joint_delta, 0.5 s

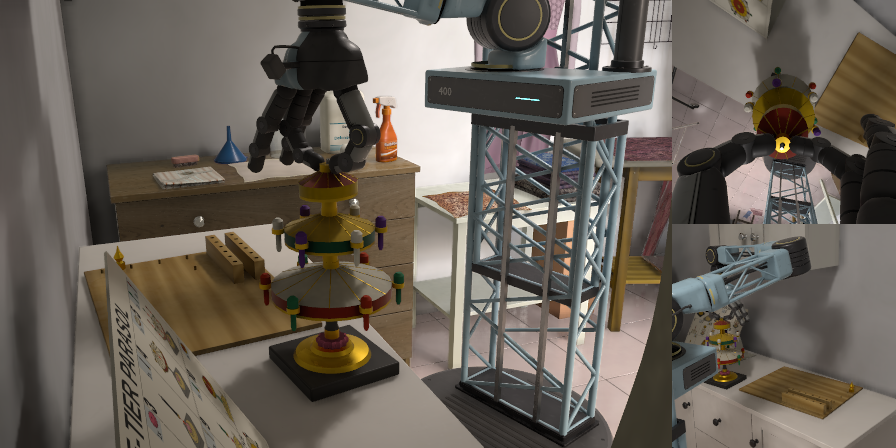R joints 30 77 88 101 -77 86 151, 695 218 1093, 0 1 -100, 17 -98 -1, 15, tips 0 -22 158, 30 106 171, 0 17 160, -30 105 171. Torso joints 638. Base. Camera 1204 899 1283, -58 -76 -30, -79 61 -2

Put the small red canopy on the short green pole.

R501499499500500499500505t500497500i500501499m500503500r500501499 B500500500
